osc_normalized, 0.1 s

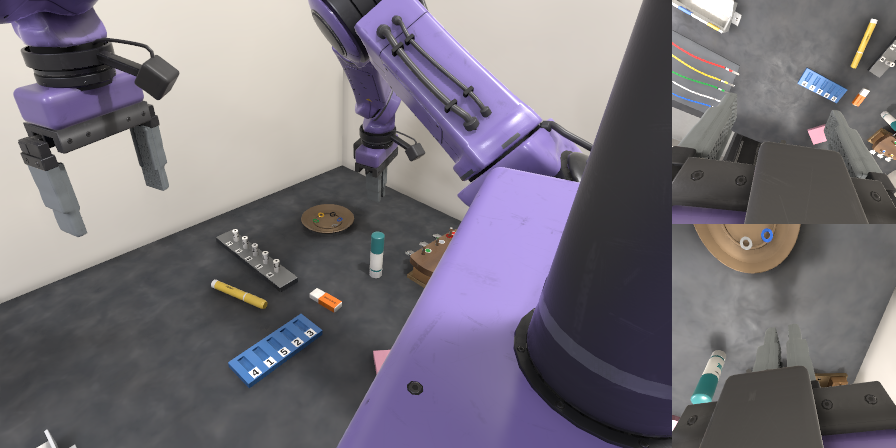R 400 -601 111, 2 -12 -99, -5 -99 12, 11. L 482 -92 333, 0 0 -100, 0 -100 0, 94. Base. Camera 90 146 560, 40 -73 -55, -88 -48 0

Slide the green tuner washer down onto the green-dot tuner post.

[0.081, 0.006, -0.008, 0.009, 0.057, 0.093, 0.76, 0.000, 0.000, 0.000, 0.000, 0.000, 0.000, -1.00, 0.000, 0.000, 0.000]
